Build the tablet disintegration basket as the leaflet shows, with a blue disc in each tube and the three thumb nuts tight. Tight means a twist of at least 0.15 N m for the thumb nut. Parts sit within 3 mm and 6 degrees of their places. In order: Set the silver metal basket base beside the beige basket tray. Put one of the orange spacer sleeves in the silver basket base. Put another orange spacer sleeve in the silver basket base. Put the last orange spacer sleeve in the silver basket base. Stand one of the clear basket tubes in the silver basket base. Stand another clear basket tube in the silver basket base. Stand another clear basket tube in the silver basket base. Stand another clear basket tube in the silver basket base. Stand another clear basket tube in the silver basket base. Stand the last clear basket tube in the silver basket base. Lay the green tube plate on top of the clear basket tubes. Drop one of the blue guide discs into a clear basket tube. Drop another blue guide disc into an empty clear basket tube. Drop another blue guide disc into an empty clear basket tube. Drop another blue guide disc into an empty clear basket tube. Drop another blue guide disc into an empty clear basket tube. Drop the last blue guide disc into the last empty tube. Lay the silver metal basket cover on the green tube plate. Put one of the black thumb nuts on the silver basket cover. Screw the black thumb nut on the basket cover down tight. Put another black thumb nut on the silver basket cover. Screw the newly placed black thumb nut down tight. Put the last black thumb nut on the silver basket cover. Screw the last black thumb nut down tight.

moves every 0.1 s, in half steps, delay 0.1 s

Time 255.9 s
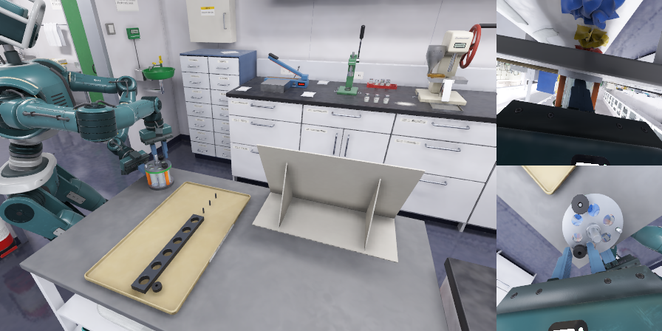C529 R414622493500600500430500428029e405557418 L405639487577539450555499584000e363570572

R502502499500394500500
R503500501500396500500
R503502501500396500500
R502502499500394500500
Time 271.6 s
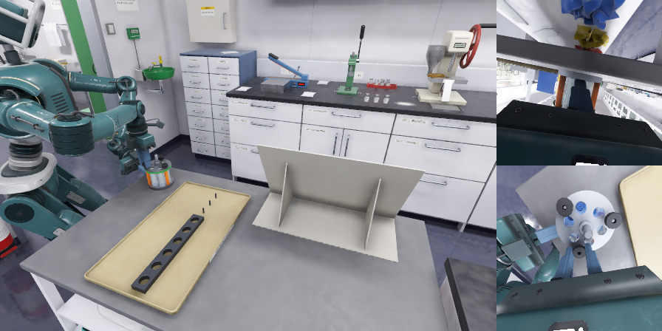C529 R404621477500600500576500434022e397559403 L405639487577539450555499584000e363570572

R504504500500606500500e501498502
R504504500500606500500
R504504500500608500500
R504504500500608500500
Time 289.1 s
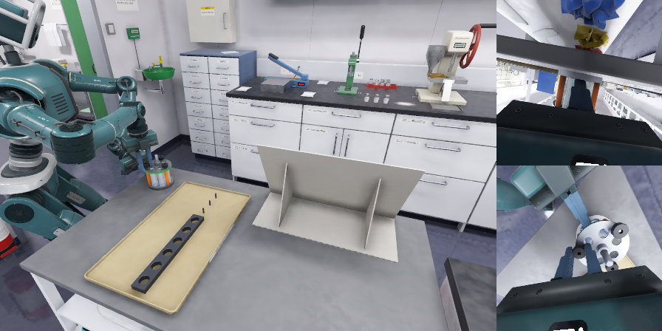C529 R404622477500600500584500554022e396565402 L405639487577539450555499584000e363570572

R503502501500524500500
hold
hold
R503502501500484500514
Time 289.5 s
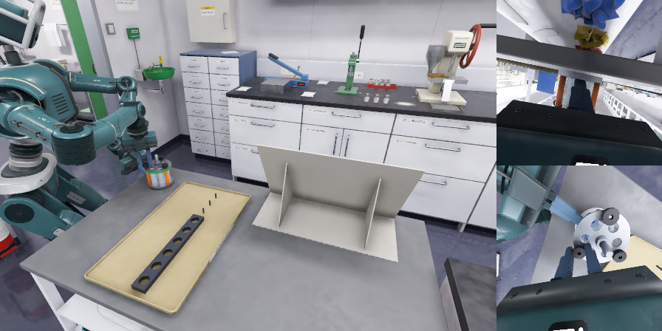C529 R404622477500600500596500529022e396565403 L405639487577539450555499584000e363570572

R503502501500464500507
R503502501500434500500
R502502499500410500500e501492502
R502502499500398500500
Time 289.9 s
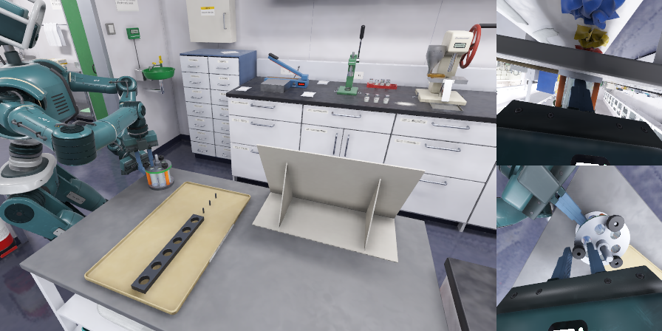C529 R404622478500600500580500560029e396565403 L405639487577539450555499584000e363570572

R502500499500394500500
R502502499500394500500
R502502499500394500500
R502502499500394500500e501492502
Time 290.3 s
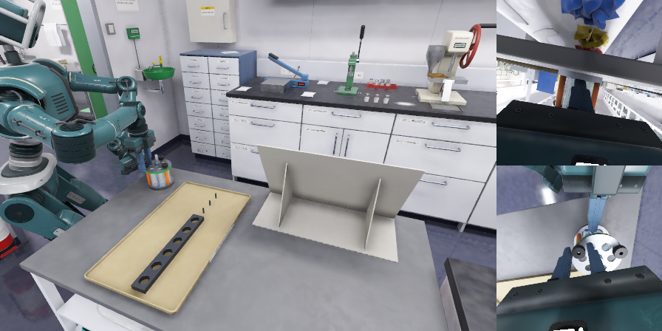C529 R404622478501600500524500597029e396564403 L405639487577539450555499584000e363570572

R502502499498396501500
R503500501500396500500
R503500501501394502500
R503502501501394502500
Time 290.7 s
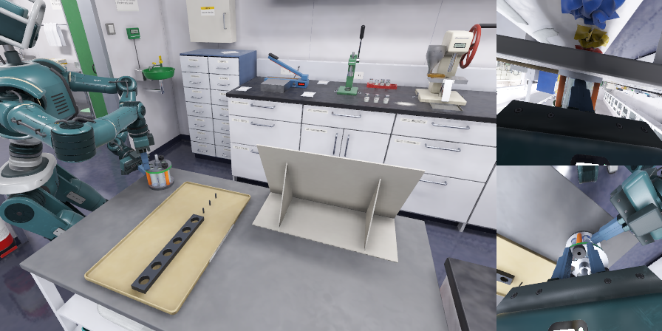C529 R404622478501600500441500581029e396563403 L405639487577539450555499584000e363570572

R502502499500394500500e501494502
R502502499500394500500
R502500499500396500500
R502502499500396500500
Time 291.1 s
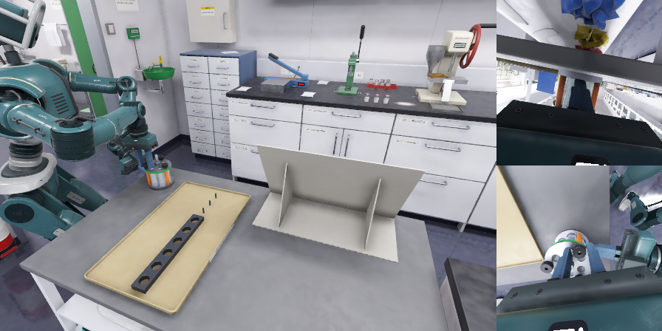C529 R404622478500600500403500525029e396562403 L405639487577539450555499584000e363570572

R503502501500394500500e502494504
R503502501500394500500
R503500501501394502500
R500502500499394503500
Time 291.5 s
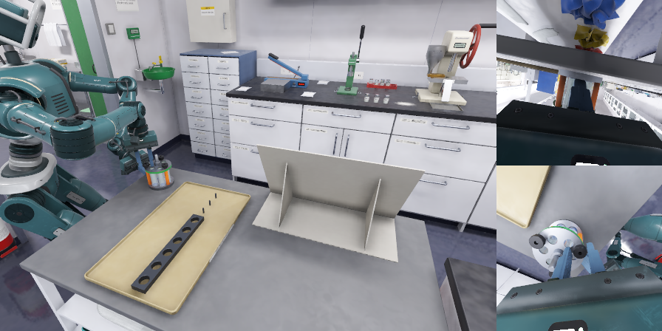C529 R405622478501600500419501442029e396562403 L405639487577539450555499584000e363570572

R502502499500396500500
R502502499500396500500e501494502
R502502499500394500500
R503500501500394500500
